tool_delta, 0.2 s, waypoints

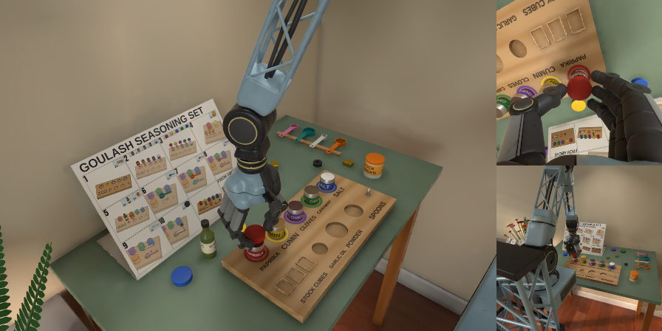R -13 583 577, -1 100 0, -91 -1 -42, 44, tips 0 -35 176, 30 28 177, 0 33 178, -30 28 177. Camera 686, -3 58 82, 100 5 0

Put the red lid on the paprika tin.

R500500513500500500485t500503500i500500500m500496499r500500500
